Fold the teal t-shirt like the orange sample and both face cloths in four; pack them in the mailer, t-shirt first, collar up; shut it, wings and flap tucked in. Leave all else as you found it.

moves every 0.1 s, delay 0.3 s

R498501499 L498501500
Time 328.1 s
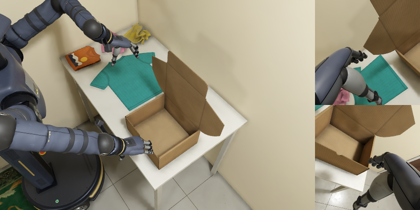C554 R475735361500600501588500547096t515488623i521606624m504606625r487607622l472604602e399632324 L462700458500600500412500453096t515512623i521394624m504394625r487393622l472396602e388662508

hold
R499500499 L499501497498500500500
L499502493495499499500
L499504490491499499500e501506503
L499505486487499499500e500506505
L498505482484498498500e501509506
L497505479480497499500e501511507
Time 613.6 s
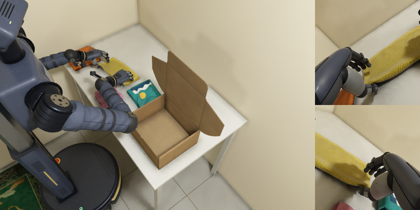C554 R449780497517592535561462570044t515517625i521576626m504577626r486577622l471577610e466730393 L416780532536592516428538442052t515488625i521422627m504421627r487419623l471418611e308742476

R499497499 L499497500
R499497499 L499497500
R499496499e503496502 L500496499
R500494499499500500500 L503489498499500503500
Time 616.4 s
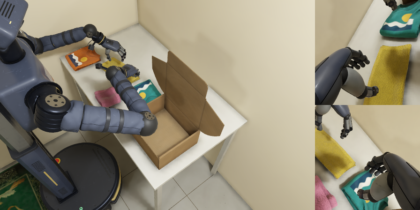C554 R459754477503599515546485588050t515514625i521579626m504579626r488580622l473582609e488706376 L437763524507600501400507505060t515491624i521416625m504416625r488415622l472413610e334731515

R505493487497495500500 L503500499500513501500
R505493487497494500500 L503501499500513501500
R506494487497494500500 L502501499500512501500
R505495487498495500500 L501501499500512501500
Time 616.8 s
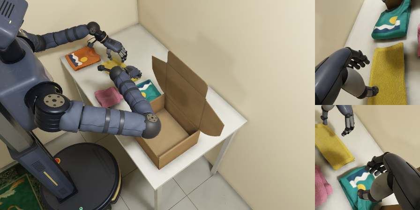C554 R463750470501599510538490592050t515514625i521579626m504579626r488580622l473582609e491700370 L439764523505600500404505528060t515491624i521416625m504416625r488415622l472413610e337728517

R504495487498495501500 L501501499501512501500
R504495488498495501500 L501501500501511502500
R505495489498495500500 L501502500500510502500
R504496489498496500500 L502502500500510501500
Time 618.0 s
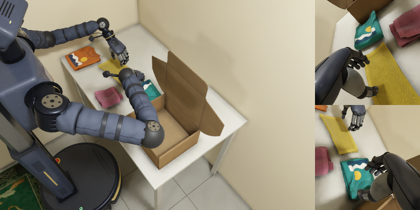C554 R468744455500600501518499598050t515514625i521579626m504579626r488580622l473582609e493689355 L440766523501600500428500569060t515491624i521416625m504416625r488415622l472413610e350725521

L499504499
L498509498
L498513497
L498514497
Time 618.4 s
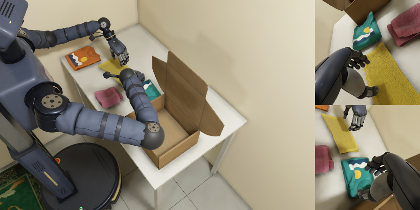C554 R469744454500600501516499599050t515514625i521579626m504579626r488580622l473582609e493688354 L440766523500600500430500571060t515491624i521416625m504416625r488415622l472413610e351725521

L498516497500500499500
L499517498
L499517499
L500517499
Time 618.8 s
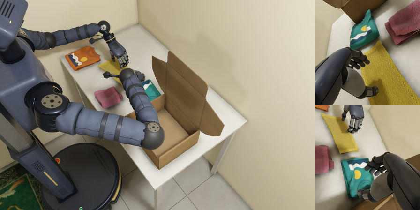C554 R469744454500600501516499599050t515514625i521579626m504579626r488580622l473582609e493688354 L439771522500600500430500571060t515491624i521416625m504416625r488415622l472413610e350727520

L500517499
L500516500
L500513500
L500510500
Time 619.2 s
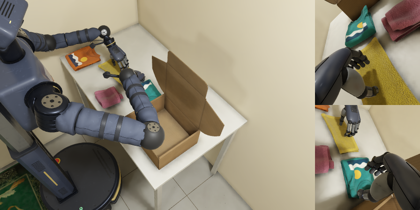C554 R469744454500600501516499599050t515514625i521579626m504579626r488580622l473582609e493688354 L439778521501600500430501571060t515491624i521416625m504416625r488415622l472413610e349729518

L500506499
hold
Li500499500
Lt500499500
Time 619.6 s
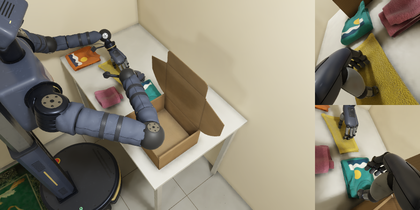C554 R469744454500600501516499599050t515514625i521579626m504579626r488580622l473582609e493688354 L439784521501600500429501571060t515491624i521416625m504416625r488415622l472413610e350730516

Lt500495500i500504500m500504500r500504500l500503500
Li500505500m500505500r500505500l500504500
Lt500495500i500505500r500505500
Lt500495500i500505500m500505500r500505500l500503500
Lt500495500i500505500m500505500r500505500l500504500
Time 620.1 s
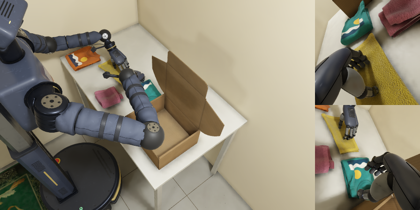C554 R468744454500600501516499599050t515514625i521579626m504579626r488580622l473582609e493688354 L439784521501600500429501571058t515491624i521417625m504417625r488417622l472415610e350730516

Lt500495500i500505500m500505500r500505500
Lt500495500i500505500m500505500r500505500l500503500
Lt500495500i500505500m500505500r500505500l500503500
Lt500495500i500505500m500505500r500505500l500503500
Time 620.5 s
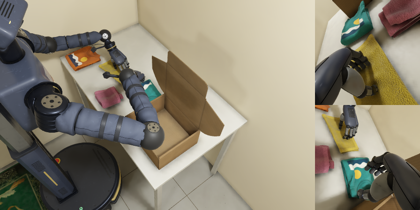C554 R468744454500600501516499599050t515514625i521579626m504579626r488580622l473582609e493688354 L439784521501600500430501571050t515488624i521422625m504423625r488423622l472420610e350730516

Lt500495500i500505500m500505500r500505500l500503500
Lt500495500i500505500m500505500r500505500l500504500
Lt501495500i500505500m500504500r500505500
Lt501494500i500505500m500505500r500505500l500504500
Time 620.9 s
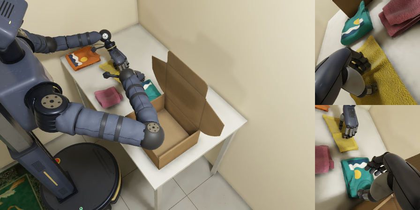C554 R469744454500600501516499599050t515514625i521579626m504579626r488580622l473582609e493688354 L439784521501600500429501571042t515485624i521427625m504428625r488429622l472423610e350730516

Lt501494500i500505500m500504500r500505500l500504500
Lt500494500i500505500m500504500r500505500l500504500
Lt500494500i500506500m500504500r500505500l500505500
Lt500493500i500506500m500504501r500505500l500505500
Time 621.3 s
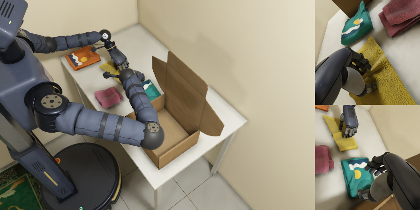C554 R468744454500600501516499599050t515514625i521579626m504579626r488580622l473582609e493688354 L439784521501600500429501571034t515481625i521432626m504433625r488435622l472428610e350730516

Lt500493500i500506500m500504501r500506500l500506500
Lt500492499i500507499m500505500r500506500l500506500
Lt500492499i500507499m500506499r500506500l500506500
Lt500492499i500507499m500506499r500506500l500506500
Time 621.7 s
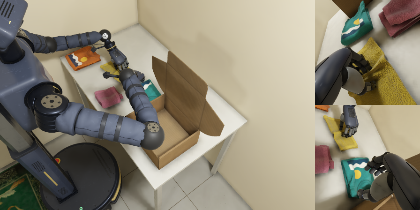C554 R468744454500600501516499599050t515514625i521579626m504579626r488580622l473582609e493688354 L439784521501600500429501571026t515478625i521436626m504437625r488440622l472433610e350730516

Li500506500m500505500r500506499l500506500
Lt501499500i500502500m500505500r500506499l500506500
Li500501499m500506500l500506500
Lm500507499l500506499
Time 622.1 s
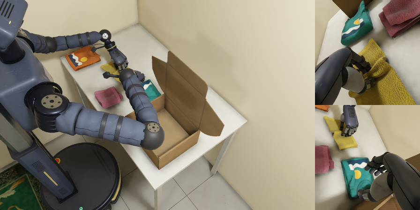C554 R469744454500600501516499599050t515514625i521579626m504579626r488580622l473582609e493688354 L439784521501600500429501571015t514472625i521442626m504442625r487448622l472441610e350730516

Lm500507499l501506499
Lt501492498i500504499m501502498r500499500l501502500
Lt501487497i500506499m501502498r500499500
Lt501484496i500508498m501503498
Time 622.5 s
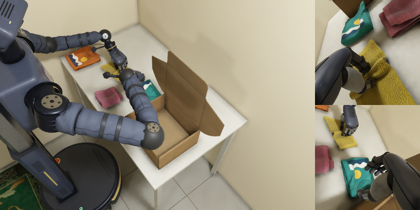C554 R469744454500600501516499599050t515514625i521579626m504579626r488580622l473582609e493688354 L440784521501600500430501571014t515473625i521443626m503446626r487452622l472448610e350730516

hold
hold
Lr500501500
Lm500504498
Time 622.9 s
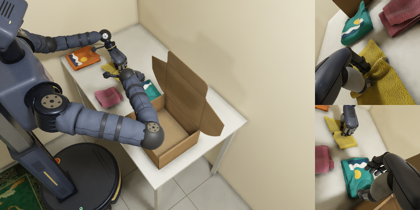C554 R468744454500600501516499599050t515514625i521579626m504579626r488580622l473582609e493688354 L439784521501600500429501571009t516469624i521445625m504446626r487451622l473450610e350730516

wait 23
L499495500
L499486500
L500479501l500501500
L500476501500499501500
L500475500500498501500
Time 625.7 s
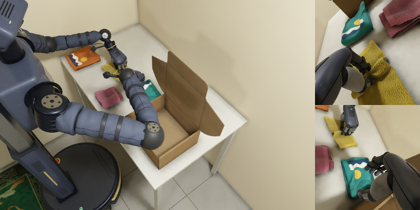C554 R469744454500600501516499599050t515514625i521579626m504579626r488580622l473582609e493688354 L439782521501600500430500571008t516468624i521445625m504447625r487452622l473450610e350730516

L500476500500497500500
L502476501500494499500
L504475502500491499500
L506475502499489499500
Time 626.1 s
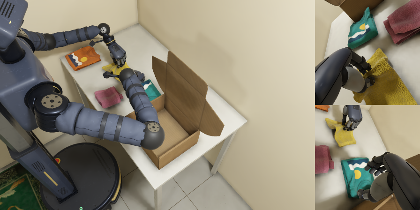C554 R469744454500600501516499599050t515514625i521579626m504579626r488580622l473582609e493688354 L439772521500600500428500570008t516468624i521445625m504447625r487452622l473450610e349728519

L508475503499488499500
L510477504499487499500
L511480504499487499500
L511484504499487499500
